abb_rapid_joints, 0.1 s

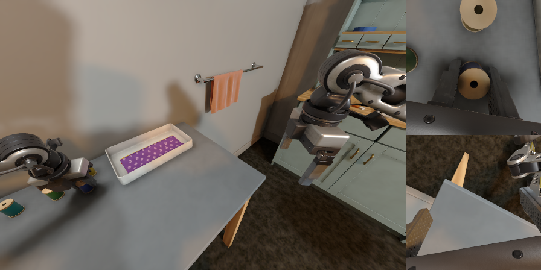R joints 83 70 -63 127 -80 107 -19, 330 -275 162, 0 0 -100, -97 23 0, 108. L joints 96 73 -109 115 -108 67 56, 436 336 26, 28 4 -96, 16 -99 0, 31. Torso joints 334. Base. Camera 126 -12 421, 79 -11 -60, -14 -99 0
T_ROB_R: MoveAbsJ [82.9,70.1,-63.4,126.9,-79.5,107.5,-19.1], vmax, fine, tool0;
T_ROB_R: g_MoveTo 107.8;
T_ROB_L: MoveAbsJ [95.7,72.6,-108.8,114.6,-107.6,67.2,55.6], vmax, fine, tool0;
T_ROB_L: g_MoveTo 31.4;
Set_torso [333.7];
Set_base [0.0,0.0,0.0];

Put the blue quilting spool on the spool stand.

T_ROB_L: g_MoveTo 26.6;
